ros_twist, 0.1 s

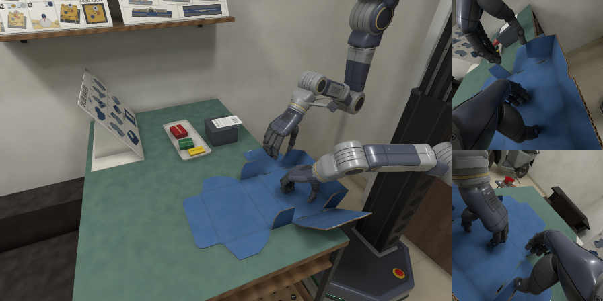R 443 -93 899, 6 1 -100, 96 29 6, 60, tips 16 9 124, 21 84 125, 4 84 125, -12 85 122, -28 87 109. L 443 29 817, 0 0 -100, -33 94 0, 53, tips 15 -13 124, 21 -81 126, 4 -81 125, -12 -82 122, -27 -84 109. Base. Camera 859 483 1387, -29 -77 -57, -93 37 -2

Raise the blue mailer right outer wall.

right_twist: {linear: {x: 0.000, y: 0.000, z: 0.000}, angular: {x: 0.00, y: 0.00, z: 0.00}}
right_gripper: {position: 0.060}
right_thumb: {thumb_x: -0.009, thumb_y: 0.003, thumb_z: 0.000}
right_index: {index_x: 0.000, index_y: 0.000, index_z: 0.000}
right_middle: {middle_x: 0.000, middle_y: 0.000, middle_z: 0.000}
right_ring: {ring_x: 0.000, ring_y: 0.000, ring_z: 0.000}
right_little: {little_x: 0.000, little_y: 0.000, little_z: 0.000}
left_twist: {linear: {x: 0.000, y: 0.000, z: 0.000}, angular: {x: 0.00, y: 0.00, z: 0.00}}
left_gripper: {position: 0.062}
left_thumb: {thumb_x: 0.000, thumb_y: 0.000, thumb_z: 0.000}
left_index: {index_x: 0.000, index_y: 0.000, index_z: 0.000}
left_middle: {middle_x: 0.000, middle_y: 0.000, middle_z: 0.000}
left_ring: {ring_x: 0.000, ring_y: 0.000, ring_z: 0.000}
left_little: {little_x: 0.000, little_y: 0.000, little_z: 0.000}
cmd_vel: {linear: {x: 0.000, y: 0.000}, angular: {z: 0.00}}
